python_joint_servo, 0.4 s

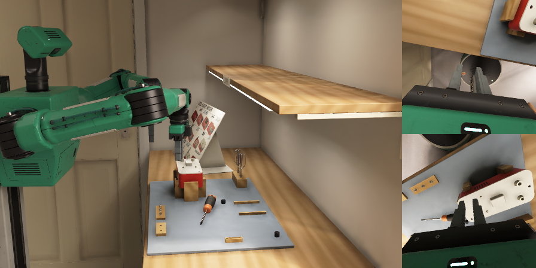R joints 104 13 -97 97 -76 85 -88, 523 44 163, -1 0 -100, 17 99 0, 16. L joints 115 66 -103 134 -76 91 -107, 401 277 178, 0 0 -100, 11 -99 0, 26. Torso joints 607. Base. Camera 595 -1499 577, 0 98 -21, 100 -1 -1
right.servo_j([1.820, 0.228, -1.691, 1.691, -1.329, 1.482, -1.532])
right.gripper.move(0.016)
left.servo_j([2.014, 1.155, -1.795, 2.340, -1.318, 1.581, -1.869])
left.gripper.move(0.026)
torso.move(0.607)
base.move(0.000, 0.000, 0.000)

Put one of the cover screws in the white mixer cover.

right.servo_j([1.837, 0.439, -1.772, 1.967, -1.377, 1.396, -1.135])
left.servo_j([2.013, 1.157, -1.796, 2.339, -1.319, 1.581, -1.871])
